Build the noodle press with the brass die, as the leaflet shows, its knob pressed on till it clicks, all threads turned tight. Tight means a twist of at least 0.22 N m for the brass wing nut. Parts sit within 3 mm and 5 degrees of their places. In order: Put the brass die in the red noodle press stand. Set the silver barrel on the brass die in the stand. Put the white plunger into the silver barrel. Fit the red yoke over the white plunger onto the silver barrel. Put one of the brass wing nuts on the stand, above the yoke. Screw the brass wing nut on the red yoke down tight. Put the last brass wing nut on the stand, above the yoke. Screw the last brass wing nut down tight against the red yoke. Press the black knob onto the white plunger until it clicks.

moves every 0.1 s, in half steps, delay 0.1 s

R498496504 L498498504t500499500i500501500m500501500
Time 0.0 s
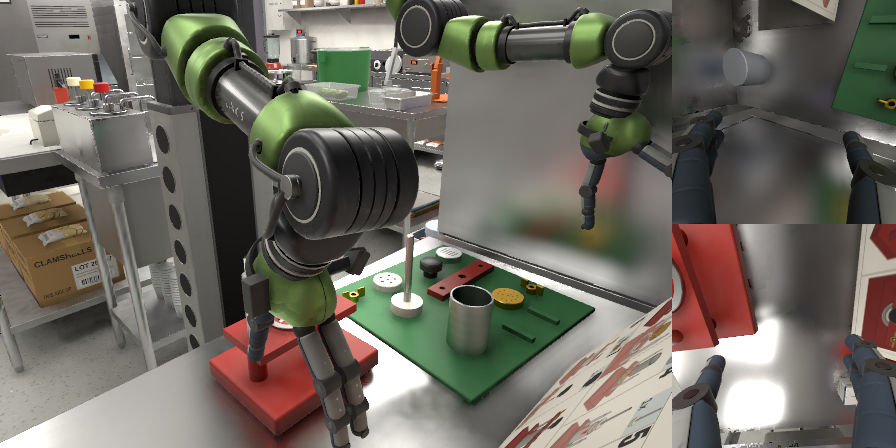C523 R488579341500600500567500426126t500425646i512574647m488574647e455494396 L608561408532588465441548565126t500575645i512426647m488426647e542499481

R496496491495496497500 L488500501502504496500t500491500i500509500m500509500
R493494474487492491500 L471502499506512492500t500488500i500512500m500512500
R486486452472484484500 L443504498512526486500t500489500i500511500m500511500
R477474435458476476500 L417504500518538478500t500489500i500511500m500511500
R467458445449470476500 L403500505520548474500t500489500i500511500m500511500
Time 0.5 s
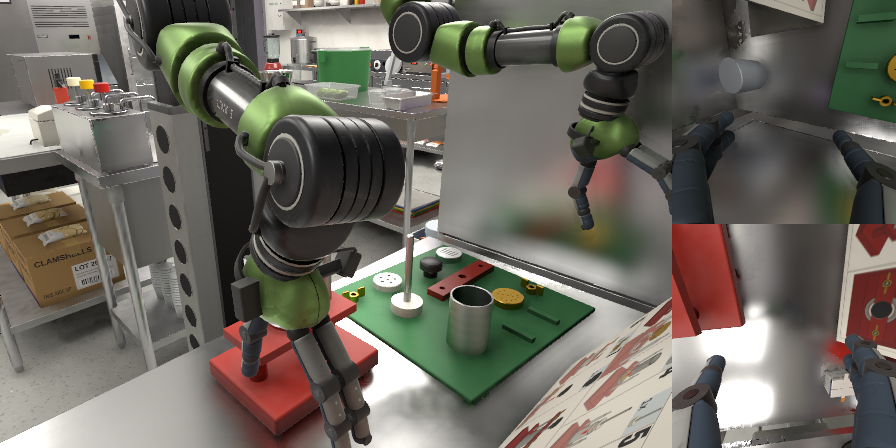C523 R487577333509599487572485433126t500425646i512574647m488574647e450500401 L601562407534588466453547575103t500561646i512440647m488440647e535503482

R460446473448470478500 L405496510521550472500t500489500i500511500m500511500
R456438507451472482500 L411492515520550474500t500489500i500511500m500511500
R453434548456478484500 L419488522519556476500t500489500i500511500m500511500
R452436585463482485500 L426482525520562479500t500500499i500500499m500500499
R455442614472488488500 L439480527522566484500t500488499i500509500m500509500
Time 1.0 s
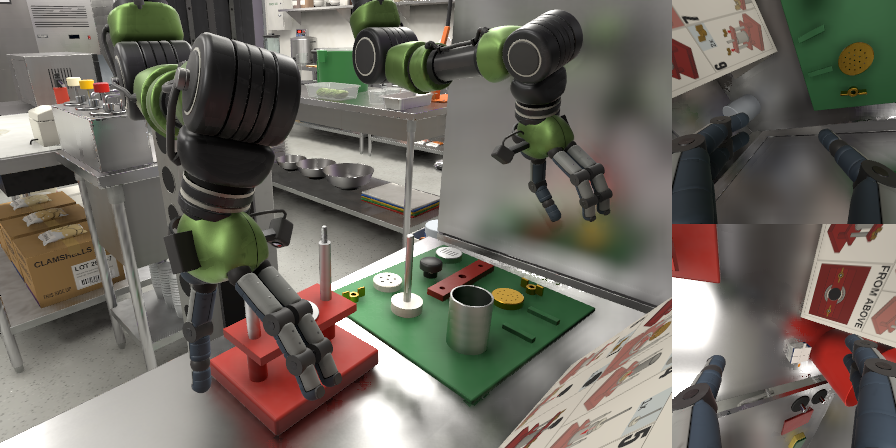C523 R477563337529585457579453460126t500425646i512574647m488574647e434518425 L580560411536586463502538592075t500547646i512454647m488454647e520513490

R457452628481494488500 L451480526522568489500t500497500i500503500m500503500
R460462632489498490500 L469484522522570496500t500496500i500505500m500505500
R460470632495500488500 L480488517522572500500t500484498i500513499m500513499
R460478632500502491500 L491492513521572504500t500499500i500501500m500501500
R460482632503502490500 L496494512521572504500t500503500
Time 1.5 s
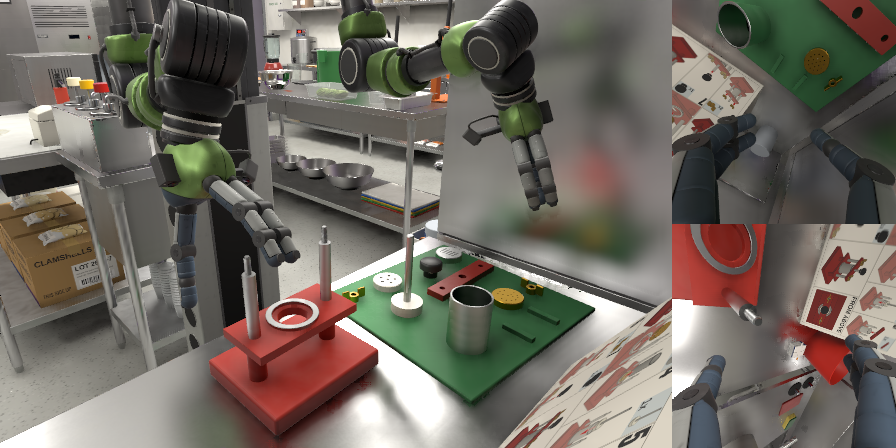C523 R469556362535580451576445465126t500425646i512574647m488574647e418523453 L574557414520591463547525585051t500533645i512465646m488465646e516516496

R457488633507504490500 L501496512521572504500
R455492632509506491500 L501496512521572504500
R452498633513510493500 L499496511521572502500
R452504630516512495500 L497496510522572500500
R448514628518514496500 L496496507523572498500
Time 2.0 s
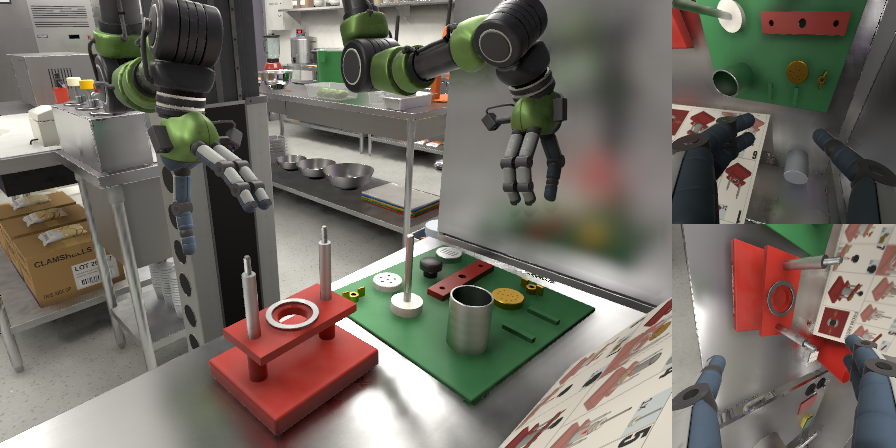C523 R458555393537581455570444455126t500425646i512574647m488574647e401519476 L573557417498597475587514547063t500541645i512460647m488460647e517516496

R445522625520514497500 L495498506522570496500
R441530620521518499500 L490498506522570491500
R441536616524520501500 L487496507523570489500
R442542605523520503500 L486494506522564489500
R447542590521518504500 L485494503519556489500
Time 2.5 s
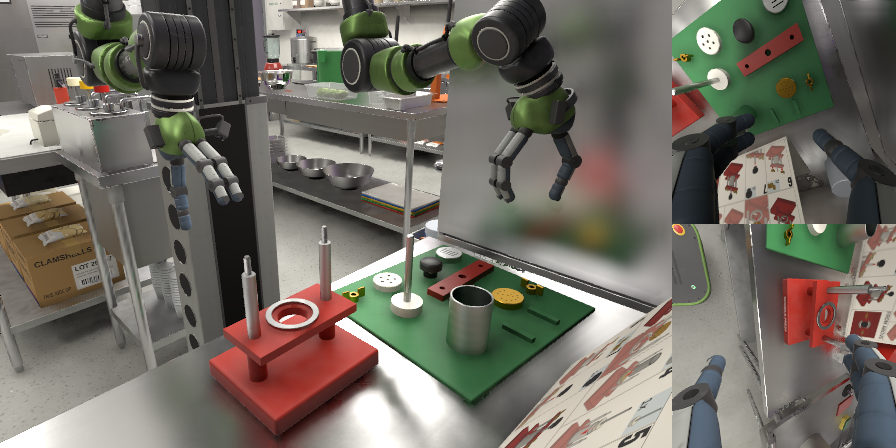C523 R447561416532587463563451439126t500425646i512574647m488574647e385508492 L572556418496600492600505504063t500541645i512460647m488460647e516516496

R459534567516516504500 L487496503514542489500
R472524546510510503500 L490498502511528492500
R486512524505506503500
R493506510502502501500
hold
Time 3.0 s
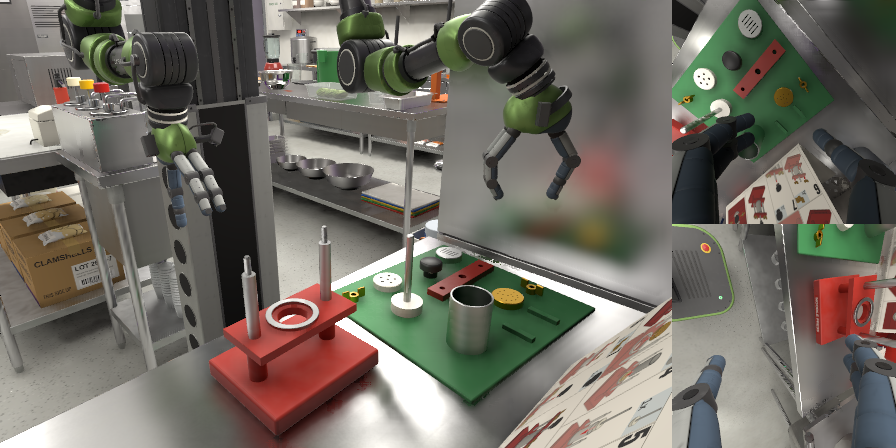C523 R441567426528590467559457431126t500425646i512574647m488574647e380504497 L570556418500600501599500483063t500541645i512460647m488460647e515517497

R499500502
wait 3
R498498504 L498498504
L497496505
hold
hold
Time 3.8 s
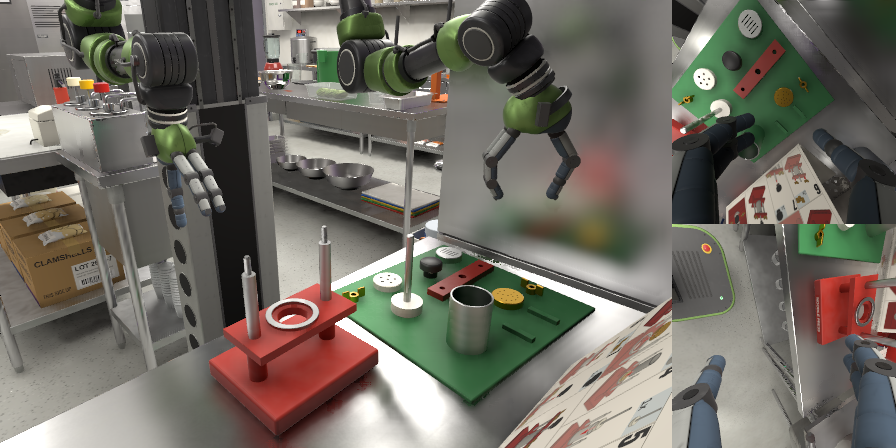C523 R441567426528590468559457431126t500425646i512574647m488574647e380503497 L570556418500600500599500484063t500541645i512460647m488460647e515517497

hold
L497522501500502500500
L497546501
L496580503500504500500
L498600504498504499500
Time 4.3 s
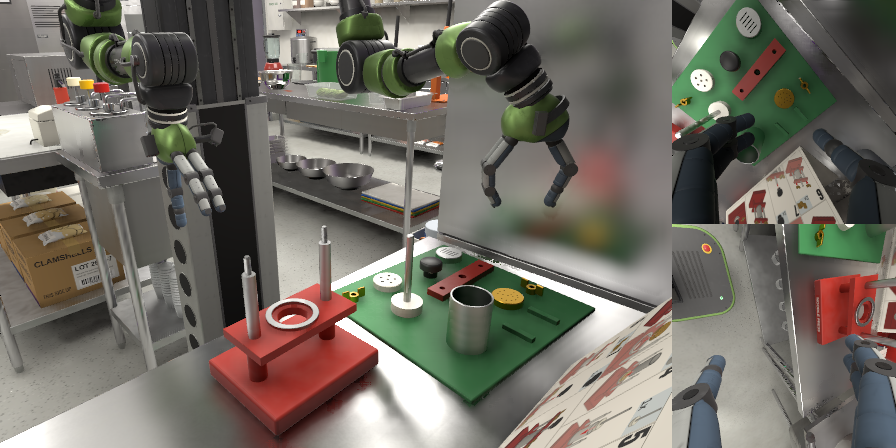C523 R441567426528590467559457431126t500425646i512574647m488574647e380503497 L570562418500600501598500482063t500541645i512460647m488460647e514517498

L498616504498504499500
L498616504498504499500
L498602504
L498580504
L499554502498502499500
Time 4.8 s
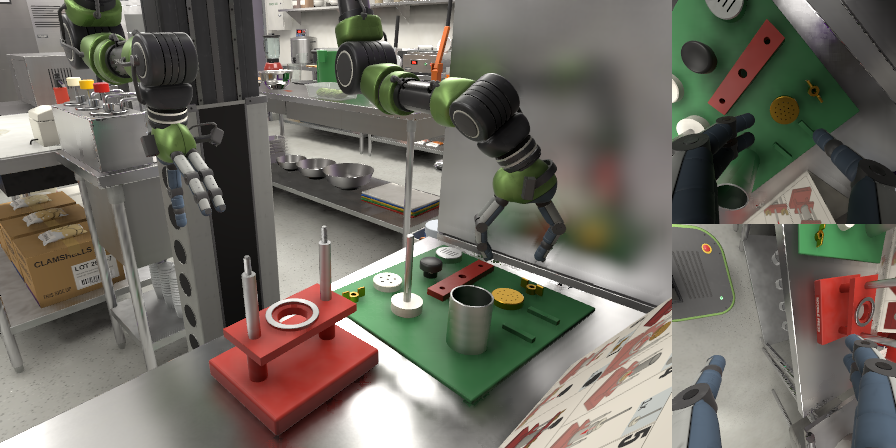C523 R441567426528590467559457431126t500425646i512574647m488574647e380503497 L569586419500600500598500480063t500541645i512460647m488460647e514517499

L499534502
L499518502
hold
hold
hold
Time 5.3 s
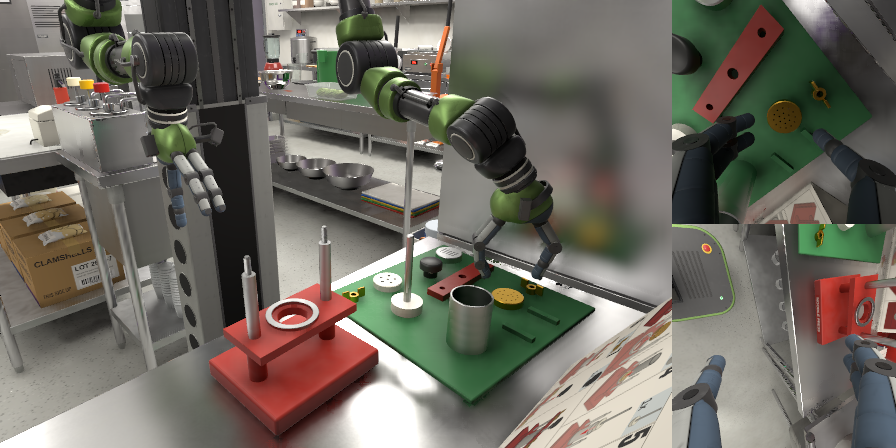C523 R441567426528590467559457431126t500425646i512574647m488574647e380503497 L569590419500600500598500479063t500541645i512460647m488460647e514517498

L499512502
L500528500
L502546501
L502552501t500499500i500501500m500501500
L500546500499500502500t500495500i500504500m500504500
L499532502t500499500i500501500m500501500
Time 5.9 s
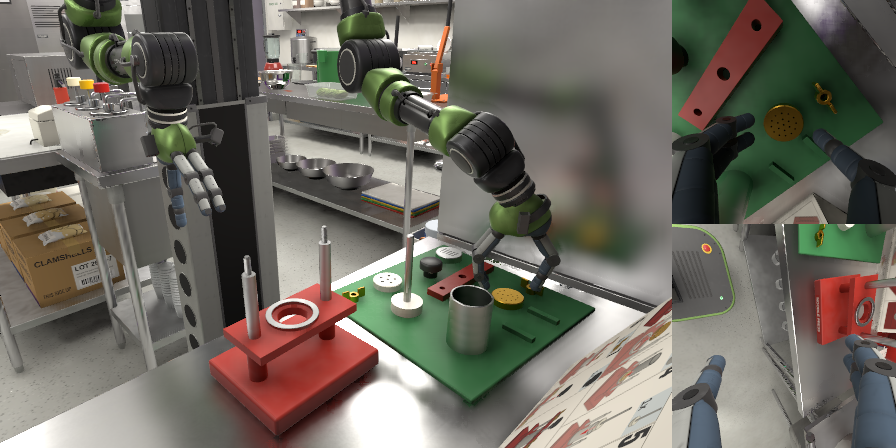C523 R441567426528590467559457431126t500425646i512574647m488574647e380503497 L570598418500600500598500479063t500540645i512460647m488460647e516516495

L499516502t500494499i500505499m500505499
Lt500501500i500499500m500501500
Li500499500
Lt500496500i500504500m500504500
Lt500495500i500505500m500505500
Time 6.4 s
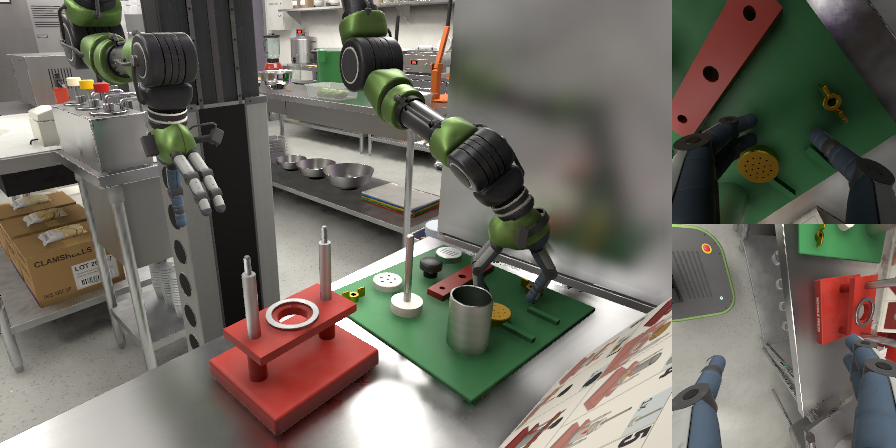C523 R441567426528590467559457431126t500425646i512574647m488574647e380503497 L570602418499600500598500479057t500537645i512463647m488463646e516516495

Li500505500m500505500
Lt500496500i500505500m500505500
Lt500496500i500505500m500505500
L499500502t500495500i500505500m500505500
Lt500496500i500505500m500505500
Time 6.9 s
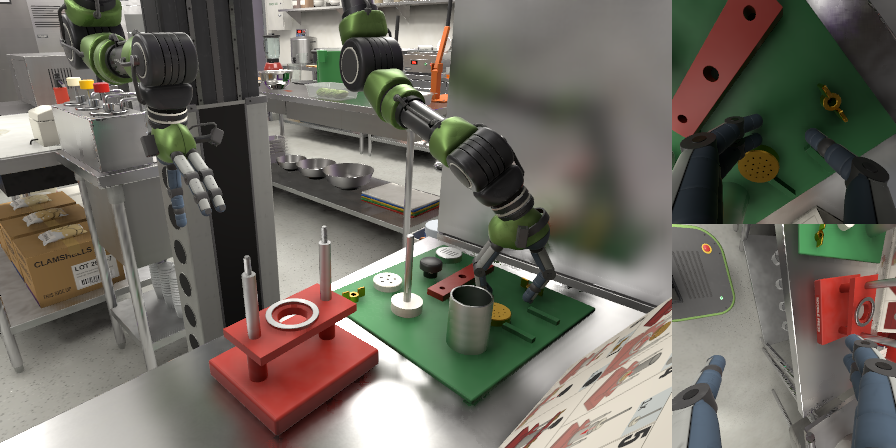C523 R441567426528590467559457431126t500425646i512574647m488574647e380503497 L570602418499600500598500479042t500530645i512471647m488471646e516516495

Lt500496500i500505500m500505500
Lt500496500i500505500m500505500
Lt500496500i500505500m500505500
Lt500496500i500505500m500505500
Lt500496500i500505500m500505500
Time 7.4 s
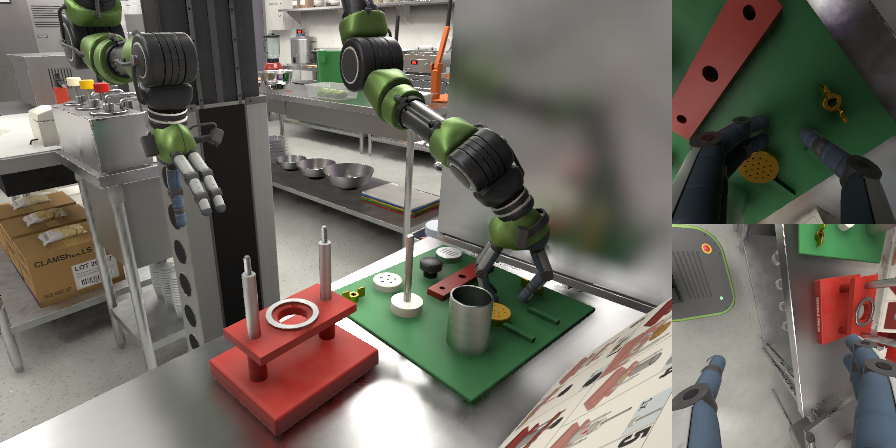C523 R441567426528590467559457431126t500425646i512574647m488574647e380503497 L570602418499600500598500479028t500524645i512478647m488478646e516516495

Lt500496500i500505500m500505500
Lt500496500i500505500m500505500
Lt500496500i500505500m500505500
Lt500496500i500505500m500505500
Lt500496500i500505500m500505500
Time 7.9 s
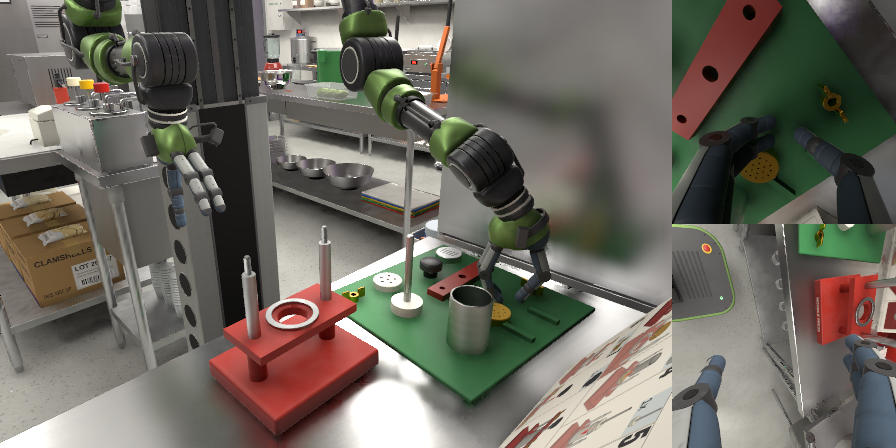C523 R441567426528590467559457431126t500425646i512574647m488574647e380503497 L570602418499600500598500479016t500518645i512485647m488485646e516516495

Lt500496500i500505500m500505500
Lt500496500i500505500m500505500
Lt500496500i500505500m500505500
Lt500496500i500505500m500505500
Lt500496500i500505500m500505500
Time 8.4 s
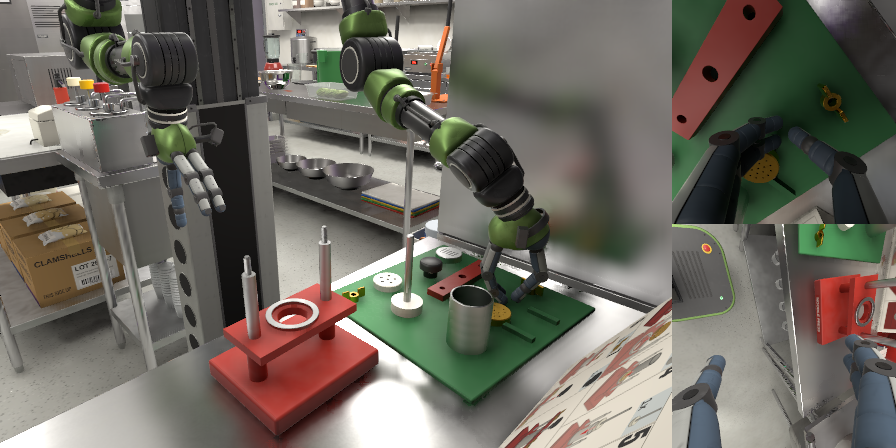C523 R441567426528590467559457431126t500425646i512574647m488574647e380503497 L570602418499600500598500479003t500512645i512492647m488492647e516516495

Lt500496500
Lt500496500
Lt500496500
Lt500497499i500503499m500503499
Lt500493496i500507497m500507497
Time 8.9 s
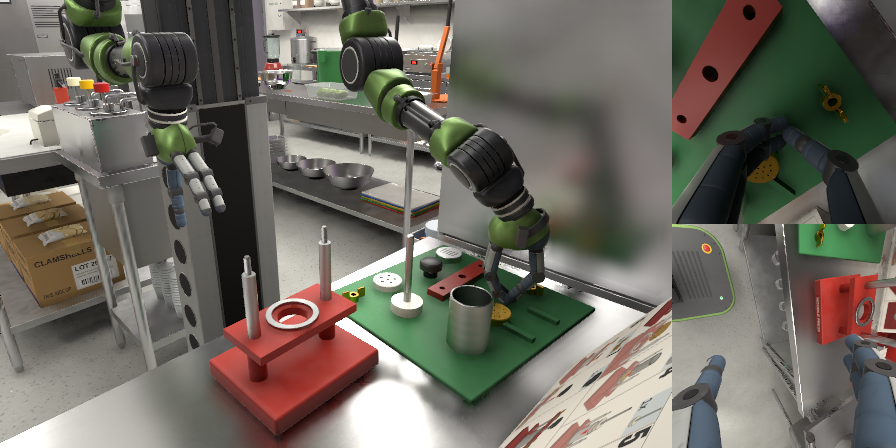C523 R441567426528590467559457431126t500425646i512574647m488574647e380503497 L570602418499600500598500479000t500505644i512498646m488498646e516516495

Lt500487493i500511494m500511494
L499494502t500491495i500508496m500508496
L497476501t500502499i500497499m500497499
L495454497t500522502i500477502m500477502
L480432478500504500500t500534502i500471502m500471502
L463424459500508500500t500531502i500467501m500467501
L453442447501510498500
